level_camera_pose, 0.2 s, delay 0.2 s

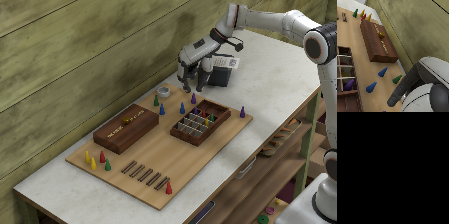R 70 1106 1651, -4 100 -1, -98 -4 -18, 6, tips 21 47 177, 22 86 179, 9 62 105, -14 57 94, -30 55 85. Camera 1182, -1 59 81, 100 2 0
R517776663496600499402496482006t500500500i500500500m500500500r500500500l500500500

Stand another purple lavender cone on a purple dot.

R517781663496600499402495482006m499501499r500500499
